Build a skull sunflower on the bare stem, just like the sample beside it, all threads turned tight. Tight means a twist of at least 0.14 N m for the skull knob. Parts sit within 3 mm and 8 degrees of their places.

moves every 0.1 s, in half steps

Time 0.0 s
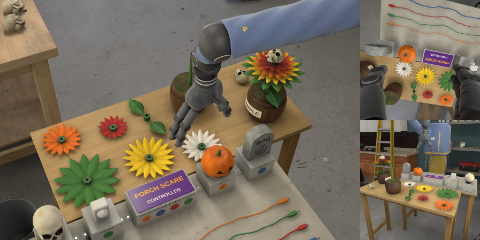C550 R522788490500600500417500444152t500408677i515590678m485590678e628670485

R500498496
R500492496
R500478496e496486502
R498460498e496468502
R498448496e496458500
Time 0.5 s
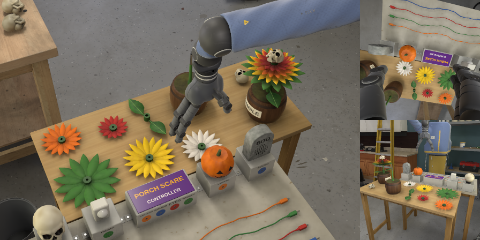C550 R522782490500600499417500444152t500408677i515590678m485590678e628666485

R500448496e498460500
R500448496e498462500
R500458498e496466502
R500478498e494476506
Re494494506
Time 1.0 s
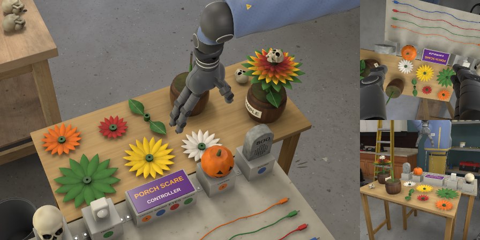C550 R522772490500600499417500444152t500408677i515590678m485590678e628656485

hold
hold
hold
hold
B502502503
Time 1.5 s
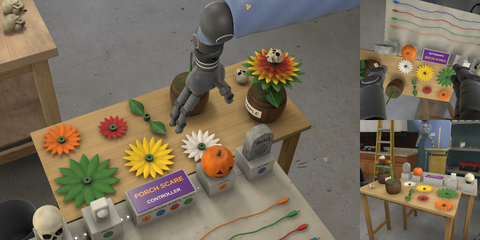C550 R522773490500600499417500444152t500408677i515590678m485590678e628656485

R498496496 B508508512
B516515523
B524522535
B531529544
B536535552
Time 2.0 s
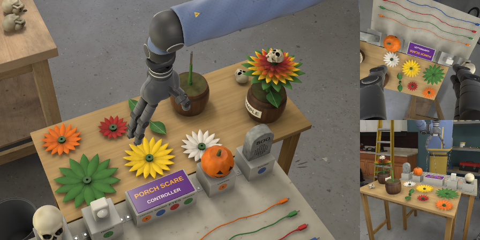C550 R487773479500600499424500435152t500408677i515590678m485590678e597656486

B539539558
B540540560
B541540561
B539539559
B536536554
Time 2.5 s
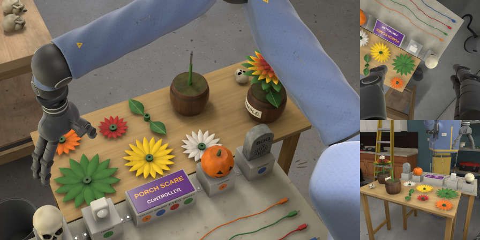C550 R427773447501600499440500420152t500408677i515590678m485590678e534655480

B532531547
B525524537
B518517527
B510509515
hold
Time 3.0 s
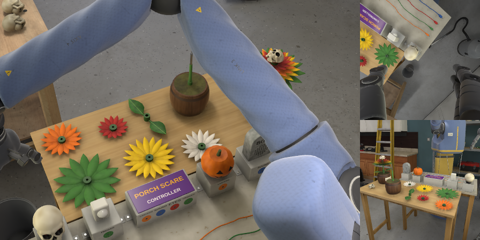C550 R401773428501600500449500414152t500408677i515590678m485590678e500655470

hold
hold
hold
hold
hold
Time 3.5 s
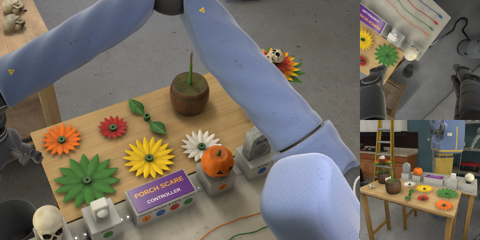C550 R402773429501600499449500414152t500408677i515590678m485590678e499656470

hold
hold
R514508518t500504500i500496500m500496500
R524522540500502500500t500512500i500488500m500488500
R537536564502512502500
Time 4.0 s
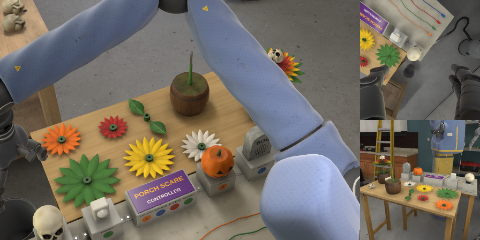C550 R405776435500600500448500415144t500416677i515582679m485582679e502657473

R547544579504522504500t500510499i500489499m500489499e547530563
R553550591504528506500t500508499i500490499m500489499e555532567
R555552595506530506500t500507500i500489500m500489500e559536567
R557554597506532506500t500506500i500488500m500488500e559540565
R557554597506532506500t500506500i500487500m500487500e559540561
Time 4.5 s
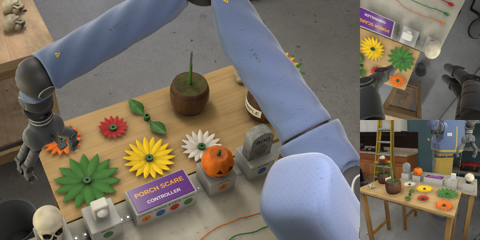C550 R420790461495600504427500432116t500428677i515566678m485566678e517665491

R557552597508532506500t500507500i500488500m500488500e557540555
R557554597508532506500t500508500i500488500m500488500e557542551
R555554599508534504500t500509500i500488500m500488500e556540547
R557554599508534504500t500509500i500488500m500488500e552542543
R557552597510532504500t500509500i500488500m500488500e548542539
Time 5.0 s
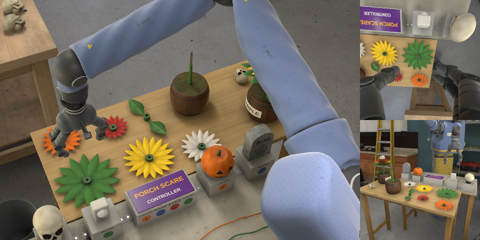C550 R435806488494599512409499458086t500440677i515548678m485548678e533675504

R557554597510532502500t500510500i500488500m500488500e546540534
R555552597510532502500t500510500i500488500m500488500e550564541
R555554597510532502500t500510500i500488500m500488500e552576543
R557556599510532502500t500512500i500495500m500495500e544560532
R555552597510532502500t500512500i500495500m500495500e534544522
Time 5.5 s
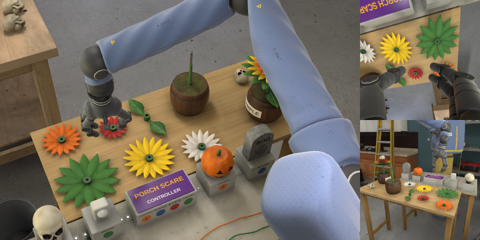C550 R450821515497598521401500486056t500455677i515533678m485533678e547689514

R553552595510532502500t500512500i500496500m500497500e530540518
R555554597510532500500t500512500e526542516
R555554599510532500500t500505499i500495499m500494499e520542514
R555556599510532500500t500503500i500499500m500499500e514544512
R555556599510532498500t500505499i500496499m500496499e508546510
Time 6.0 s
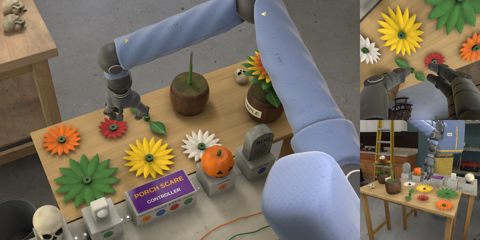C550 R465837542505596529401500516039t500467676i515529678m485528678e554699518

R553556595510532498500t500512497i500492498m500493498e502548508
R553554595508528498500t500502500i500499500m500499500e500544506
R551554593508522500500t500498501i500503501m500503501
R543548576e516558510
R535540560502502500500e528570512
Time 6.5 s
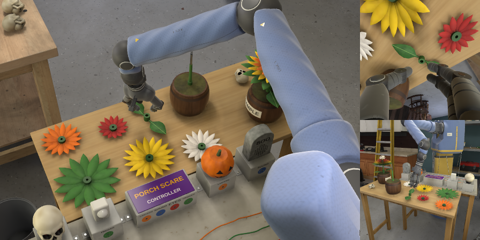C550 R478852566512594532406500535036t500470676i515528678m485528678e557711520

R528532544e526566508
R520526530i500501500e516556506
R508514514
hold
hold
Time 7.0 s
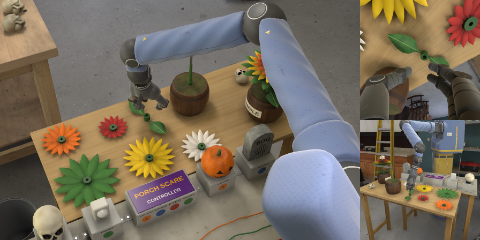C550 R481857572512594532406500535037t500469677i515529678m485529678e562721522

R500494496
hold
hold
R500494496
R498492494
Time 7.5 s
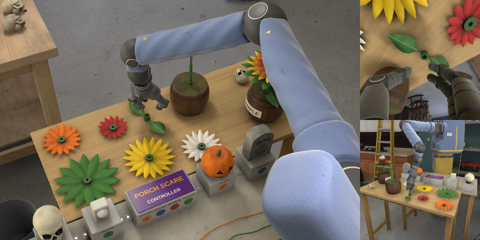C550 R481857572512594532406500534037t500469677i515529678m485529678e562721522

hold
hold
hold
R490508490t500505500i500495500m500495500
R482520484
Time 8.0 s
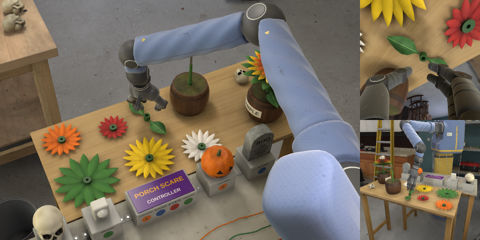C550 R479858571512594532406500534034t500471677i515528678m485527678e561721522

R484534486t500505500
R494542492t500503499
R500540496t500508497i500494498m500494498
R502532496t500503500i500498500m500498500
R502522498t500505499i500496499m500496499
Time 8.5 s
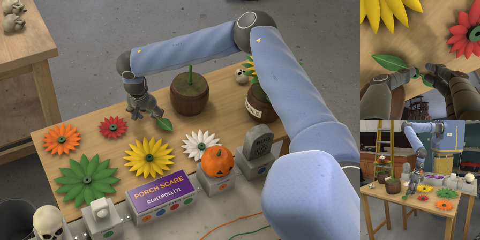C550 R478868570512594532406500535021t500479675i515522677m485521677e556727521

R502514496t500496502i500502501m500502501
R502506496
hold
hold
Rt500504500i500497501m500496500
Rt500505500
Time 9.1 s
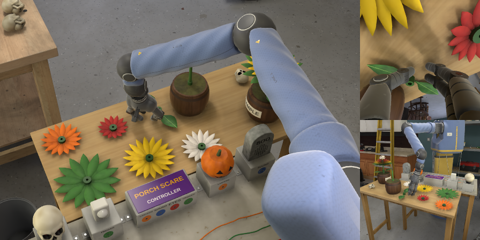C550 R478870570512594532406500534022t500477677i515522678m485522678e556729520

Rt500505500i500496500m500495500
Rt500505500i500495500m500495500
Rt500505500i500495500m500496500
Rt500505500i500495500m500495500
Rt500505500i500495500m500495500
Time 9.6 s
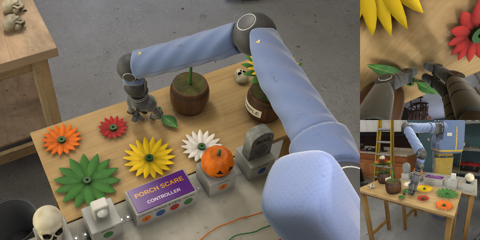C550 R478870570511594532406500534008t500485677i515516678m485515678e556729520

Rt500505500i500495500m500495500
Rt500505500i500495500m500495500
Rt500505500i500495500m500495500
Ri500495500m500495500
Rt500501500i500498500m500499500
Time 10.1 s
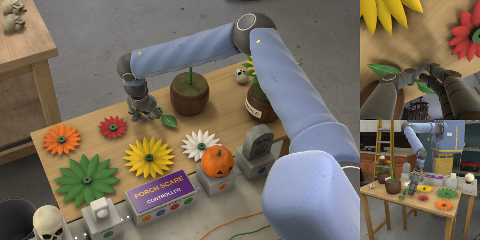C550 R478870570511594532406500534000t500491677i515510678m485508678e556729520

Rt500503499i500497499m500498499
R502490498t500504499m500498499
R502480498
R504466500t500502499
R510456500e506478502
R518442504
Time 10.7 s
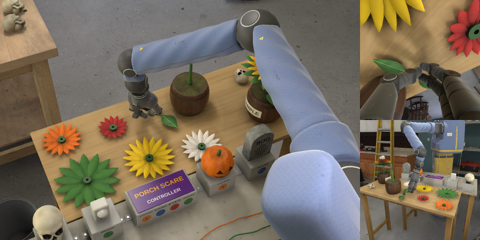C550 R479865570512594532406500534000t500493676i515508678m485507678e558725521

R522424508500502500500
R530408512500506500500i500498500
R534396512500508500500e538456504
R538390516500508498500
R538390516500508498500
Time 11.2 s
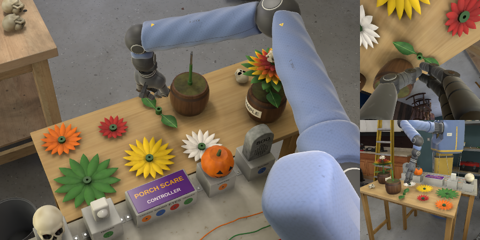C550 R487841574512594532408499538000t500493676i515508678m485507678e571713523

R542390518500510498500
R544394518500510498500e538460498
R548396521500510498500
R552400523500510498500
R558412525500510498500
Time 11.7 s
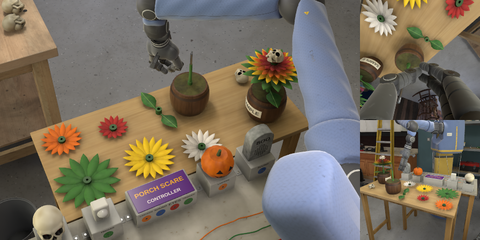C550 R499814580515594530411499546000t500493676i515508678m485507678e585703523

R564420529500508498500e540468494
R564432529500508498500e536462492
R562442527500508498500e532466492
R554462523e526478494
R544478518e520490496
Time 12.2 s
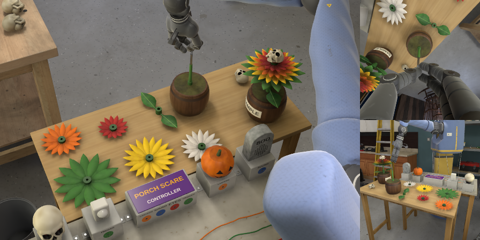C550 R515798587517594529414500551000t500493676i515508678m485507678e597695521

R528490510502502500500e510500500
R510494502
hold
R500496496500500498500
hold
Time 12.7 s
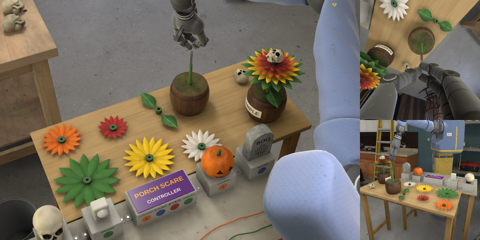C550 R518798589517594529414500552000t500493676i515508678m485507678e599694521

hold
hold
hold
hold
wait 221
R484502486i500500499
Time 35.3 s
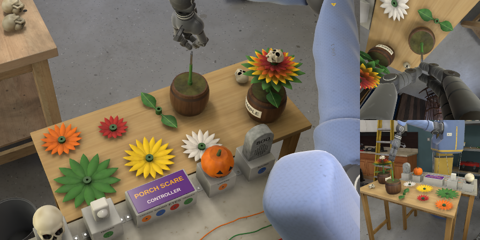C550 R518798589518594529414500552000t500493676i515508678m485507678e599694521

R464508472500498500500t500497500i500504500m500503500
R444518459500494500500t500486501i500513501m500513501
R432526453500492500500t500481501i500519501m500518501e446500501
R425538451500494500500t500480500i500517500m500519500e434504501
R425546451500494502500m500512500e434510501
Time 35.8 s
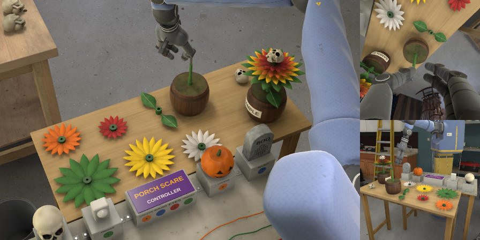C550 R503804580517594530412500548024t500476677i515523678m485522678e587694521

R430562455500492502500
R438572463500492502500t500498500
R454586478500492500500i500501500
R468596488500492500500e452548503
R478600496500492502500e462550504
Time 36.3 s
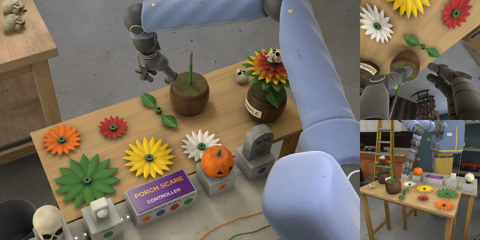C550 R488826573515594531409501542036t500470676i515528678m485528678e571701521

R486600502500492502500e468550502
R496600508500494502500e470554502
R502594512500496502500
R506580514e492568504
R508564510502498502500e508572504
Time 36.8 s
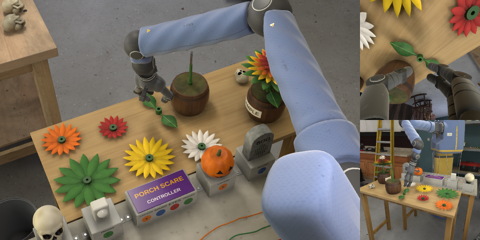C550 R486852575514594531408501538036t500470676i515528678m485528678e564715522

R510548508e510566504
R508534506e508546502
R504512504
R502502498
hold
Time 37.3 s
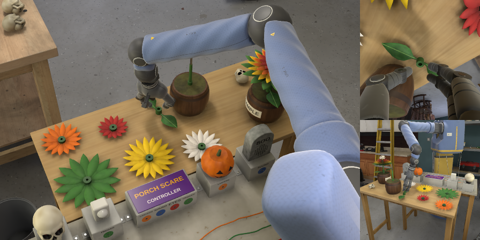C550 R488860577513594532407500538036t500470676i515528678m485528678e566724522

hold
R506510504t500504500i500496500m500496500
R510526508t500505500
R508534504t500501500i500500501m500499500
R504532498t500506499i500496499m500495499
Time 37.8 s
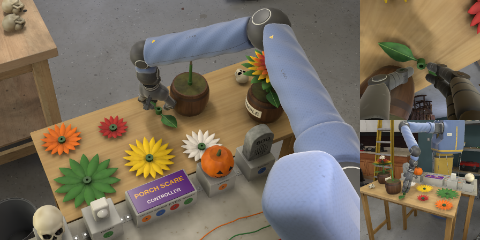C550 R489866579513594532407500538029t500474676i515525678m485525678e565727522

R500524496t500501500i500498500m500498500
R502516496t500506499i500495499m500495499
R502506498t500499500i500501500m500501500
R500500498i500500501m500501500
Rt500498501i500501501
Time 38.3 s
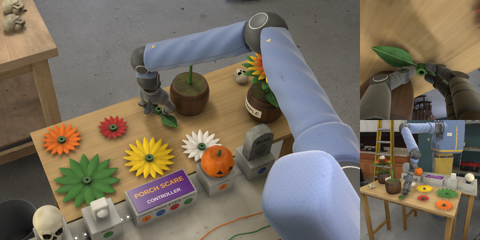C550 R489870579513594532407500538025t500476676i515523677m485523678e564729522

hold
Rt500503500i500497500m500497500
Rt500505500i500496500m500496500
Rt500505500
Rt500505500i500496500m500496500
Rt500505500i500496500m500496500
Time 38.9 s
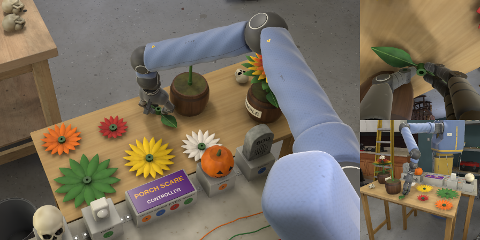C550 R489870579513594532407500538017t500481677i515520678m485519678e564729522

Rt500502500i500496500m500496500
Ri500499500m500499500
Rt500503498i500498499m500499499
hold
Rt500504498i500497499m500498499
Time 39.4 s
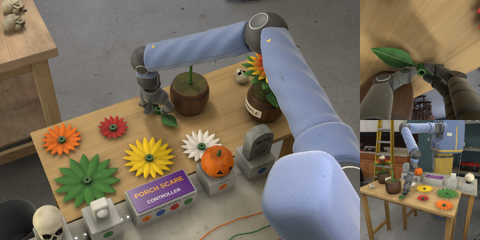C550 R489870579513594532407500538015t500482676i515519678m485519678e564729522

R502496498
R502490498
R500480496500500500500
R494468494
R490460494e492482498
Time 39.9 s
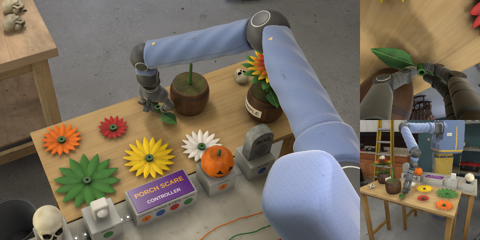C550 R488866578512594532407499538014t500482676i515519678m485519678e565728522

R490446492
R492430492
R502410496500504500500
R514394504500506500500e520456502
R526390506500508498500
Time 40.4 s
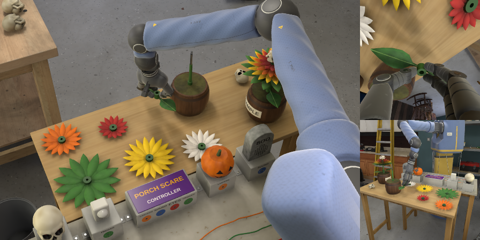C550 R489845578513594532408499540014t500482676i515519678m485519678e570718523

R534392508500508498500
R538390512500508498500
R544396514498508498500e536462498
R546398514498508498500
R548400515500510498500
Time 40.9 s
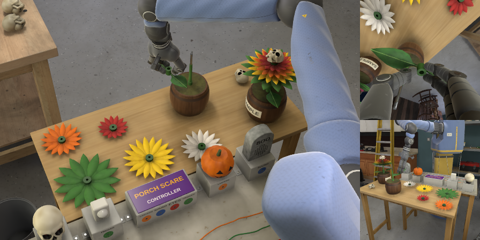C550 R499818582515594530411499546014t500482676i515519678m485518678e583707523

R550408515500508498500
R552418517500508498500e534464494
R552430517500508500500e530454492
R554438517e528456492
R552458515500504498500e524474494
